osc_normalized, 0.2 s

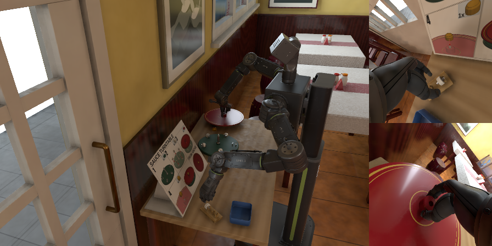R 507 -311 57, 0 0 -100, 3 -100 0, 31, tips 13 17 104, 21 60 105, 6 61 105, -9 36 47, -18 35 43. L 231 525 80, -9 -19 -98, -41 -89 21, 23, tips 13 -14 104, 13 -64 105, 5 -37 62, -8 -34 55, -18 -33 50. Base. Camera -182 1426 994, 44 -76 -47, -87 -49 -3

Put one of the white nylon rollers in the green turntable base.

[0.000, 0.000, 0.000, 0.000, 0.000, 0.000, 0.61, 0.000, 0.000, 0.000, 0.000, 0.000, 0.000, 0.000, 0.000, 0.000, 0.000, 0.000, 0.000, 0.000, 0.000, 0.000, 0.020, 0.015, -0.072, -0.002, 0.000, 0.022, 0.42, 0.000, 0.000, 0.000, 0.000, 0.000, 0.000, 0.000, 0.000, 0.000, 0.000, 0.000, 0.000, 0.000, 0.000, 0.000, 0.000, 0.000, 0.000]
